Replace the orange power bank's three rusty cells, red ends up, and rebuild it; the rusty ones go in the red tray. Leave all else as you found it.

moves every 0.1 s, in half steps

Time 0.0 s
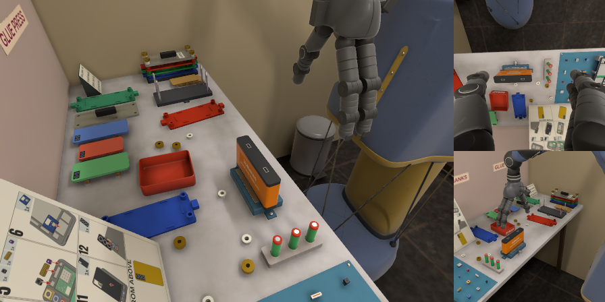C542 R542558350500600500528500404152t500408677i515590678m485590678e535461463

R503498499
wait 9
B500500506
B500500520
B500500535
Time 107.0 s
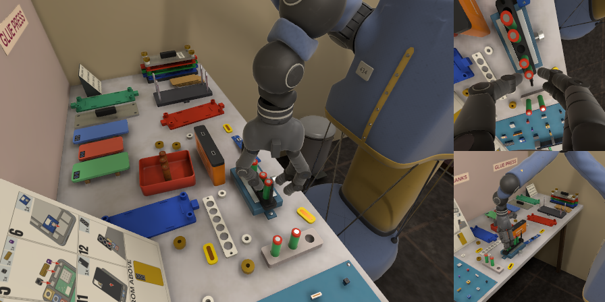C542 R522606344504600501600497498033t500476677i515525678m485539678e507485450

R506432491502506501500
R509444482502512501500
R513462467499522502500
R518476455499532502500
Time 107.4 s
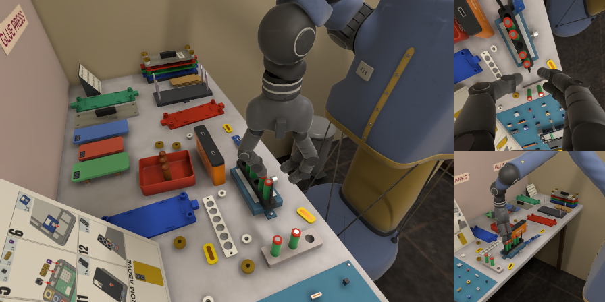C542 R523594341503600501599497489033t500476677i515525678m485539678e513480449

R521486448501536503500
R522492446501536503500
R523496447499536502500
R523500449499536502500e513518451
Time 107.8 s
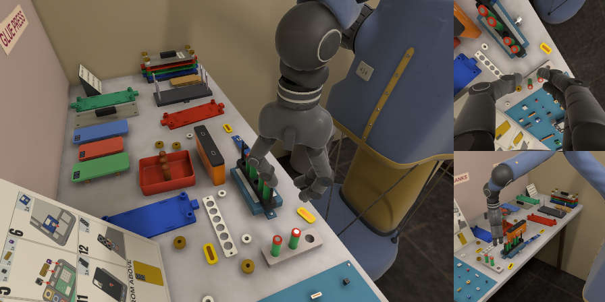C542 R527593330502600501593498464033t500476677i515525678m485539678e515483439

R520504450499536504500
R520510450499536504500
R518522455499534502500
R517534464499530502500
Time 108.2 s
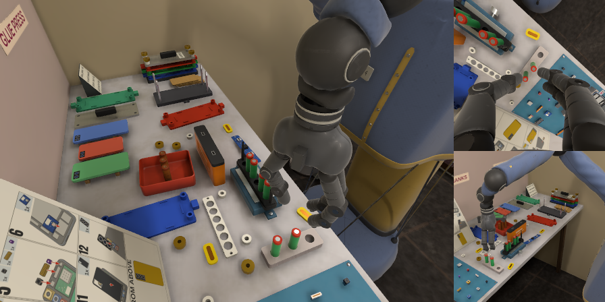C542 R531595320501600500581500441033t500476677i515525678m485539678e518487429

R512546477499518502500
R506552490499508502500
R503546499
R502534501e490520494
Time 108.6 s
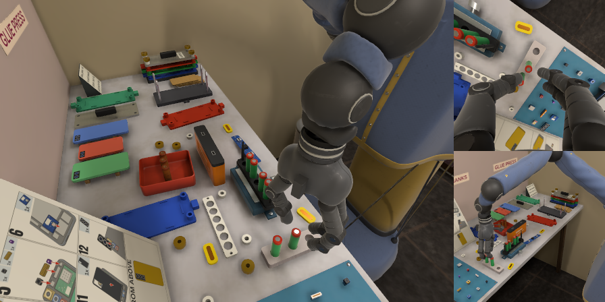C542 R532605317500600500575500434033t500476677i515525678m485539678e515494424

R502518501e494510498
hold
hold
hold
hold
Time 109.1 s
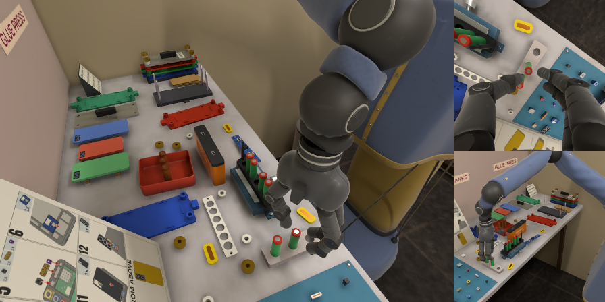C542 R532608317500600500575500434033t500476677i515525678m485539678e515495424

R501506503
R501518503
R501528503
R502534501
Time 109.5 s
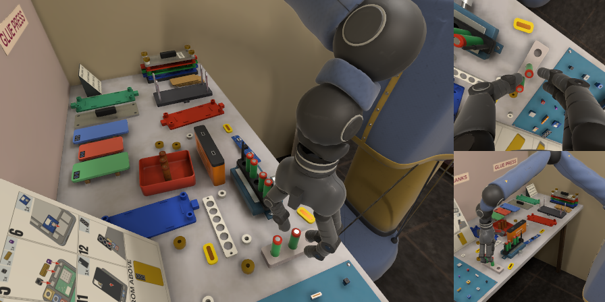C542 R532612317500600500575500434033t500476677i515525678m485539678e514497423

R502530501
R502524501
R502512501
hold
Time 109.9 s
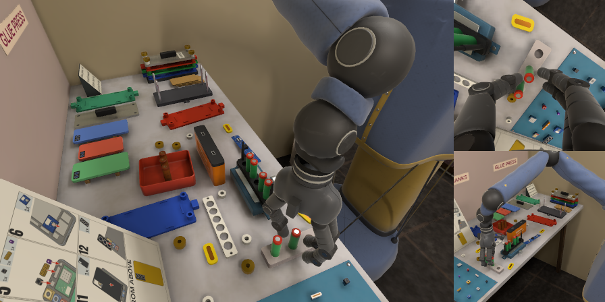C542 R532617317500600500575500434033t500476677i515525678m485539678e512501422

R502498501
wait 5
R501498503
hold
hold
hold
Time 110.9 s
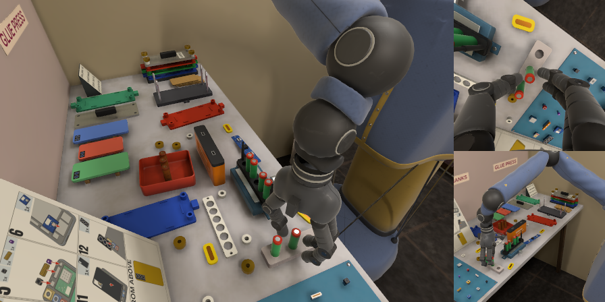C542 R532617317500600500575500434033t500476677i515525678m485539678e512501423

Rt500508500i500488500
hold
hold
Rt500504500i500494499
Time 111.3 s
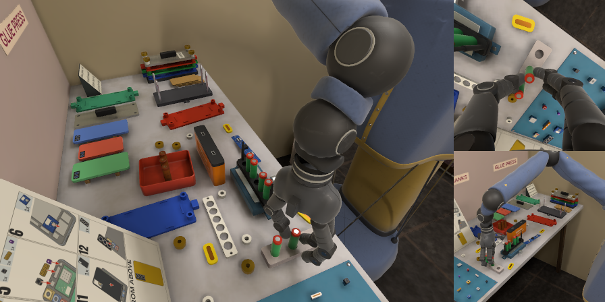C542 R532617317500600500575500434023t500482677i515516679m485539678e512501423

Rt500505499i500492498
Rt500507498i500489496
Rt500509497i500487495
Rt500510496i500485493
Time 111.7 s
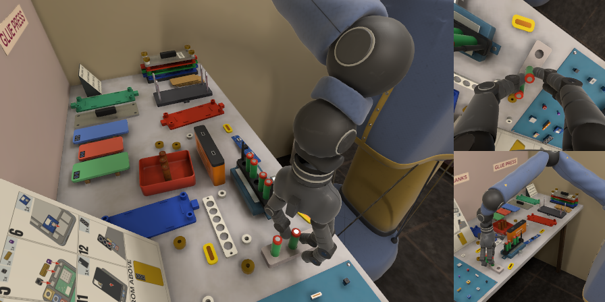C542 R532617317500600500575500434021t500483677i515515679m485539678e512501423

Rt500510496i500483492
Rt500511495i500481491
hold
hold
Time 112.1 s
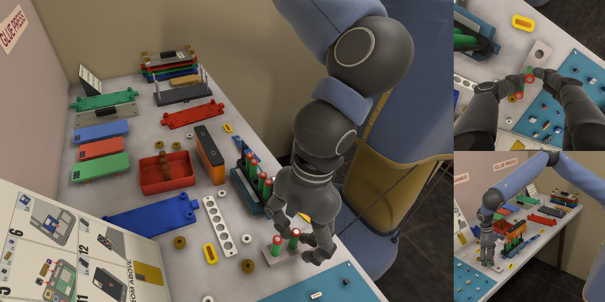C542 R532617317500600500575500434021t500483677i515515679m485539678e512501423

R503486499
R503474499
R502456501e513476505
R504440501e518468509
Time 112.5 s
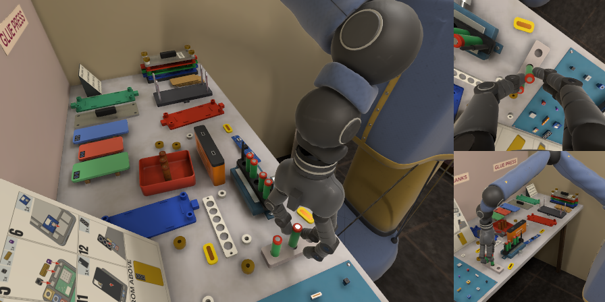C542 R532611317500600500575500434021t500483677i515515679m485539678e513498424

R501420503500496500500e524458514
R500408506500490500500e527452519
R495404517500480500500e527444530
R491410533500470500500e520442541
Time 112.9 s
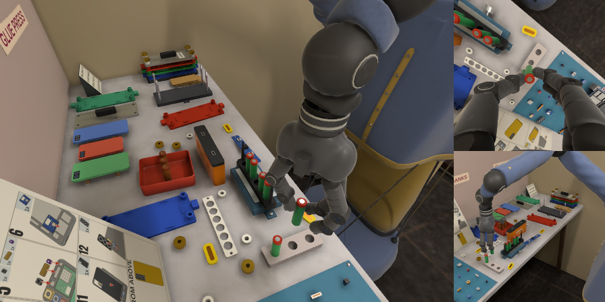C542 R531593320500600500582500442021t500483677i515515679m485539678e518487428

R483424553500462500500e508446559
R474442569501462498500e497454572
R469466582501462498500
R467482588500462500500
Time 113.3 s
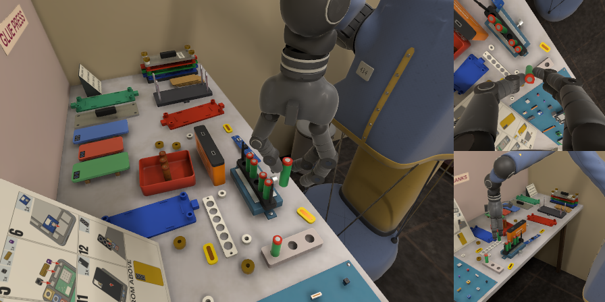C542 R525583335500600499595500467021t500483677i515515679m485539678e518477444

R469498589500462500500
R469508589500464500500e476488581
R472524581502466501500
R478536566502470501500
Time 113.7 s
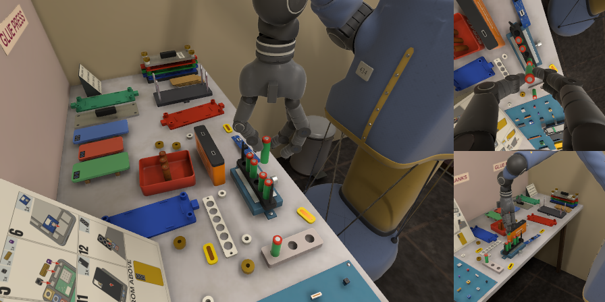C542 R518586352500600499600500492021t500483677i515515679m485539678e513474461

R488554540502482501500
R496566516
R502568501500498500500
R503564499e476532484
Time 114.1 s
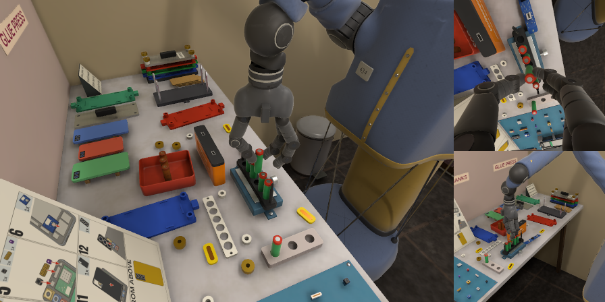C542 R517600356500600499600500498021t500483677i515515679m485539678e507480464

R504548501500500500500
R504534500
R503516499
hold
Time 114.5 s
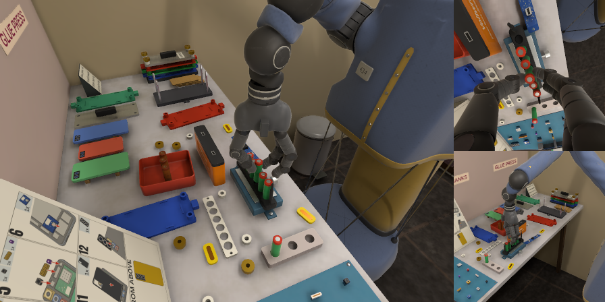C542 R517606356500600499600500498021t500483677i515515679m485539678e504484462

hold
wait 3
R503498497
hold
hold
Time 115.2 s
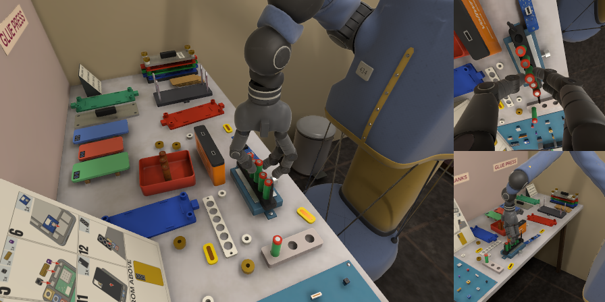C542 R517606356500600499600500498021t500483677i515515679m485539678e504484462

hold
R503504499502500501500
R503510497503500499500
R503512497
R503510499
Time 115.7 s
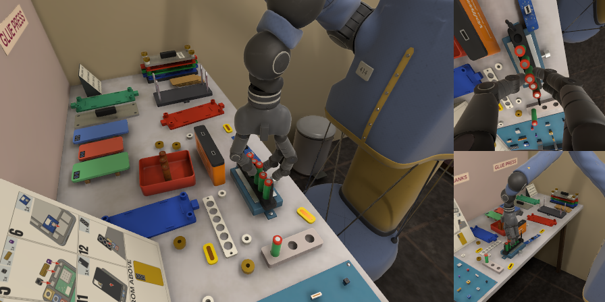C542 R517608356501600500600499498021t500483677i515515679m485539678e504485460

hold
R503500499
hold
hold
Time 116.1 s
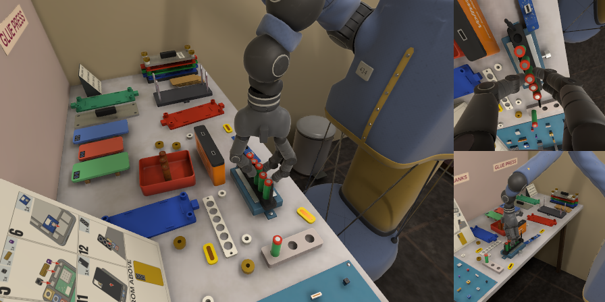C542 R517609356501600500600499498021t500483677i515515678m485539678e503485460

R503502499
R503506499
R503508499
R503508499
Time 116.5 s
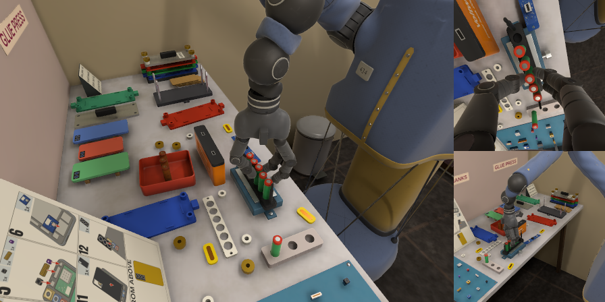C542 R517610356501600500600499498021t500483677i515515678m485539678e503486460

hold
hold
hold
Rt500492500i500509500
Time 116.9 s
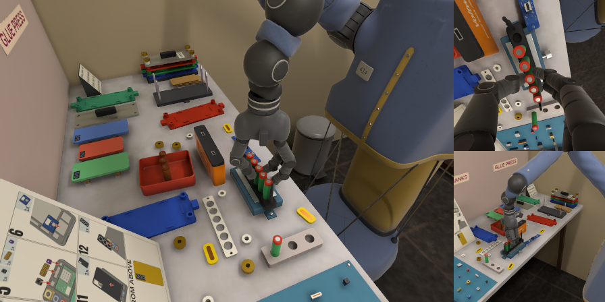C542 R517611356501600500600499498021t500483677i515514678m485539678e502487460

Rt500487500i500514500
Rt500484499i500514499
Rt500494500i500509500
Rt500503500i500501500
